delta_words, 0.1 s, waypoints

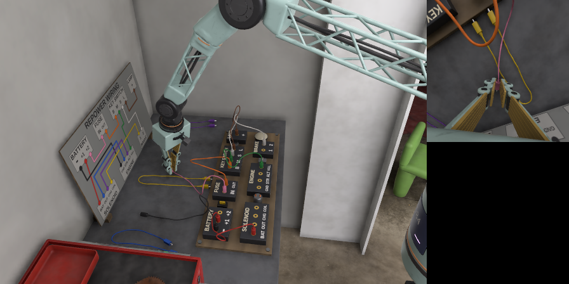R -227 992 1132, -14 98 14, -72 0 -70, 13. Base. Camera 1027, -3 61 79, 100 6 0

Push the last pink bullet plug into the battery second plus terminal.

R right 9 up 24 tipaway 0 close 13 B500500500
